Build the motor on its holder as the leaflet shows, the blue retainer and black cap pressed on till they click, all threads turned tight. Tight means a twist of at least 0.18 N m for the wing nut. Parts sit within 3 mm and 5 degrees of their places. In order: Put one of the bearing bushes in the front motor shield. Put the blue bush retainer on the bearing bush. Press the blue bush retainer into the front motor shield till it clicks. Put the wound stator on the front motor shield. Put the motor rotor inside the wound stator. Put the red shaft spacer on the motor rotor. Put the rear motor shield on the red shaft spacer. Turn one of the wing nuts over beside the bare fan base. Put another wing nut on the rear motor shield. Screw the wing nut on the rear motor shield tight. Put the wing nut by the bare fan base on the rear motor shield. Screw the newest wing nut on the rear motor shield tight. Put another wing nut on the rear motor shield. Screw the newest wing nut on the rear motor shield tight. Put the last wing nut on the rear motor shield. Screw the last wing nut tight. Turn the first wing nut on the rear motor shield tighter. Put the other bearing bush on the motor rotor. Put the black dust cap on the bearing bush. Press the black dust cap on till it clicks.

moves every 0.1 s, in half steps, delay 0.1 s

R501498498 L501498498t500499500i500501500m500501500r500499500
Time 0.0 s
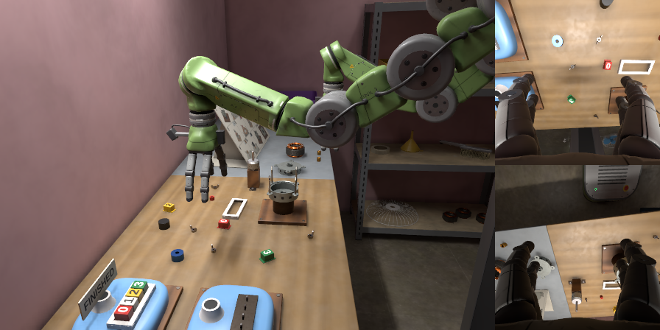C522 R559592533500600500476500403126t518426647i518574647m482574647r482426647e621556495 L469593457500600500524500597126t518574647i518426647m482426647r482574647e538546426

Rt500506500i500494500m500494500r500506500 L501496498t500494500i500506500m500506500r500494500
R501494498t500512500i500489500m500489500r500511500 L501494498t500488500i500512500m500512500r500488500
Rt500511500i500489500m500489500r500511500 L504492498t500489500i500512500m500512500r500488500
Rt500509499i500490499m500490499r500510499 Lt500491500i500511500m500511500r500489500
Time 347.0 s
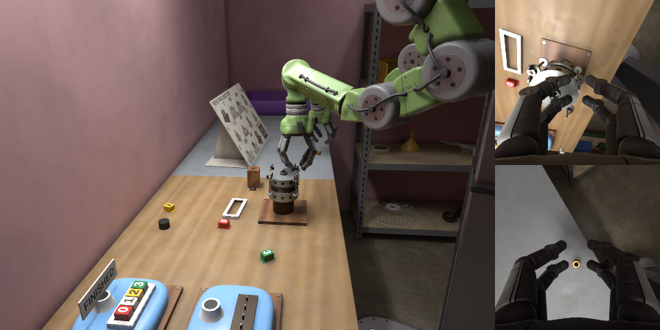C522 R572622628521594527579500438030t518477646i518523646m482523646r482477646e606566550 L529602505501599490600500508021t519519646i518482646m482484646r482516646e570546447

hold
hold
hold
L503500500501450498500
L505500504503400500500
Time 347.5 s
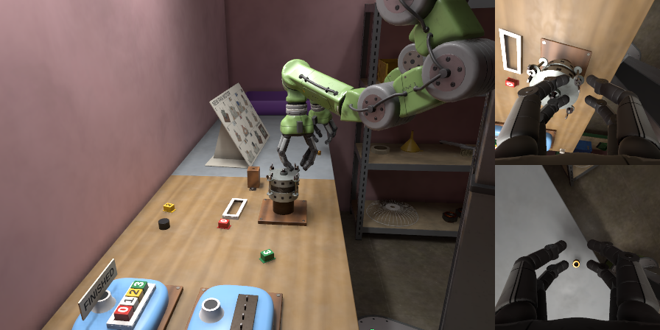C522 R572622628521594527579500438030t518477646i518523646m482523646r482477646e606566550 L529602505501599490599500511025t519520646i518479647m482479646r482521647e570546447

L506500505500378500500
L506500502500378500500
L503498503500378500500
L503498503500378500500
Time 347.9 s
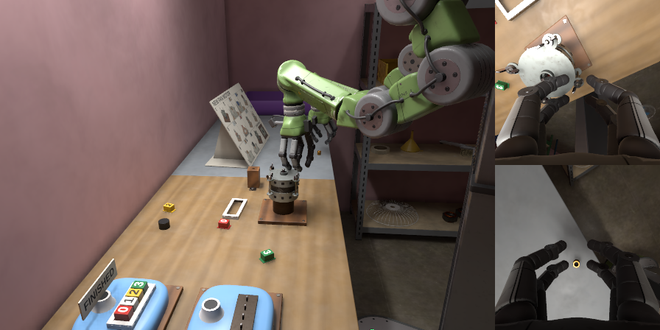C522 R572622628521594527579500438030t518477646i518523646m482523646r482477646e606566550 L530602507508600495557500582025t519520646i518479647m482479646r482521647e569550448

L503498503500376500500
L502500501500378500500
L500500503500378500500
L499500502500378500500
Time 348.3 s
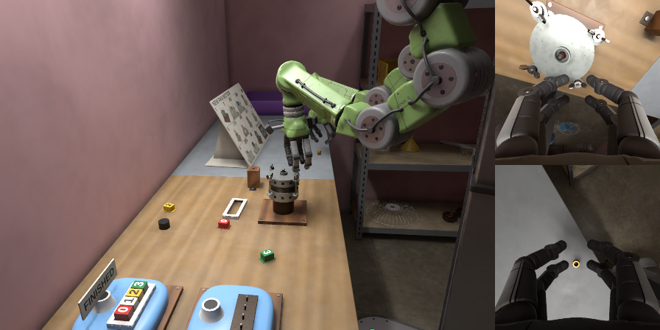C522 R572622628521594527579500438030t518477646i518523646m482523646r482477646e606566550 L531602508510600502483500599025t519520646i518479647m482479646r482521647e570557446

L497498500500376500500
L497500500500376500500
L497500500500376500500
L497500500500378500500
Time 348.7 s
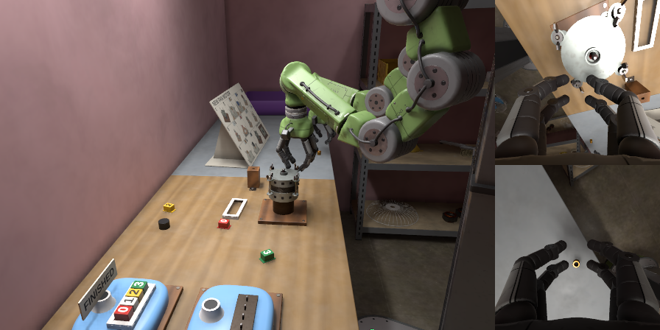C522 R572622628521594527579500438030t518477646i518523646m482523646r482477646e606566550 L530602509504600509413499549025t519520646i518479647m482479646r482521647e571563444

L496498499500378500500
L497498497500378500500
L497500495500376500500
L497500495500376500500
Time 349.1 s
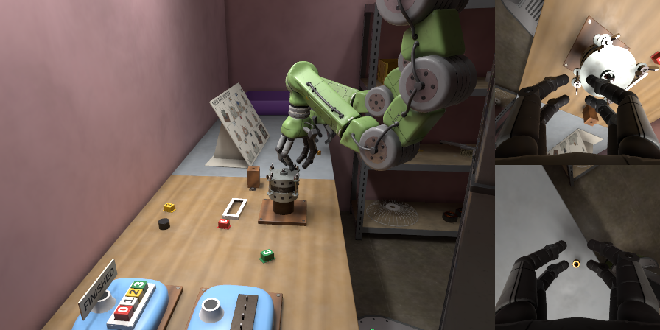C522 R572622628521594527579500438030t518477646i518523646m482523646r482477646e606566550 L529602509495600508411499454025t519520646i518479647m482479646r482521647e572568444

L497498495501376498500
L499500494501378498500e494498513
Re499498502 L499500494500378500500e496482507
L501498493500378500500
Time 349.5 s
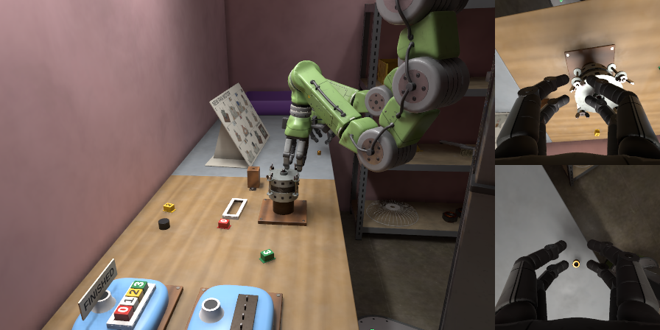C522 R572622628521594527579500438030t518477646i518523646m482523646r482477646e606566550 L528602508490600502480500402025t519520646i518479647m482479646r482521647e571569445

L504500493500378500500
L502500494500376500500
L502498494500376500500
L504498493500378500500t500498500i500503500m500502500r500497500
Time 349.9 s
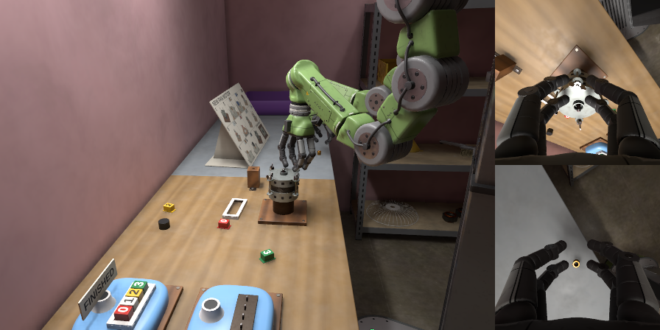C522 R572622628521594527579500438030t518477646i518523646m482523646r482477646e606566550 L528602507493600493564500423025t519520646i518479647m482479646r482521647e570567448

L506500492500378500500t500495500i500505500m500505500r500495500
L506498492502386501500i500505500
L504498493502426501500t500495500i500505500m500505500r500495500
Lt499495500i500505500m500505500r500495500
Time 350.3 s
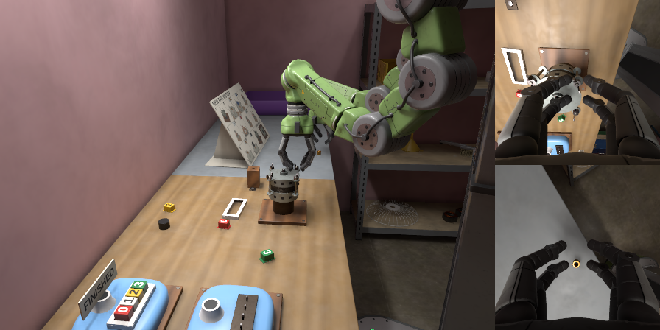C522 R572622628521594527579500438030t518477646i518523646m482523646r482477646e606566550 L529602506499599490599500487017t519516646i518483647m482483646r482517647e569562449

L501500498500496500500t499495500i500505500m500505500r500495500
Lt500495500i500506500m500505500r500495500
Lt500495500i500506500m500505500r500495500
Lt500495500i500501500m500505500r500495500
